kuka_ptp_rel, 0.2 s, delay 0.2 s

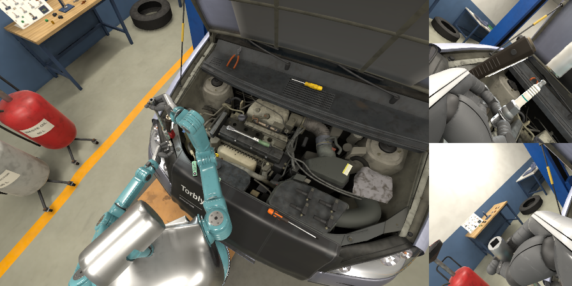R joints 81 12 -1 108 40 -100 92, 555 -153 1394, 40 89 -19, 90 -42 -7, 0, tips 9 51 119, 19 38 118, 6 47 62. L joints 54 6 -61 74 45 -11 89, 570 -168 1000, -4 -100 -5, -100 3 9, 2, tips 18 -34 106, 19 -57 108, 7 -45 63. Torso joints 303. Base. Camera -35 -241 2006, 46 -13 -88, -38 -92 -7

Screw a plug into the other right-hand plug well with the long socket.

R: GRIP(0.4)
L: PTP_REL {A1 0.22, A2 -0.06, A3 -0.19, A4 -0.27, A5 0.23, A6 0.16, A7 -0.03}
L: GRIP(0.0)
